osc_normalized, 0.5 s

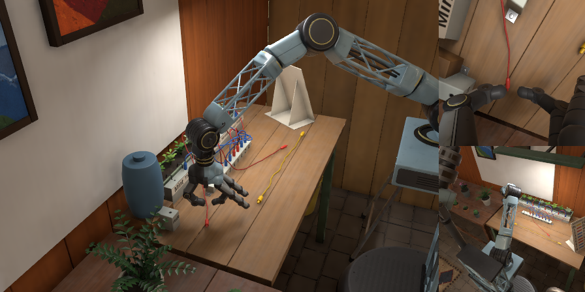R 714 453 873, 0 -4 -100, -89 -45 2, 20, tips 0 -23 158, 30 125 157, 0 20 160, -30 125 157. Base. Camera 168 1403 1750, 40 -76 -51, -90 -44 -3

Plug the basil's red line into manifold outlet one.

[0.003, 0.051, -0.129, 0.047, 0.018, -0.006, 0.74, 0.000, 0.000, 0.000, 0.000, 0.000, 0.000, 0.000, 0.000, 0.000, 0.000, 0.000, 0.000, 0.000, 0.000, 0.000]
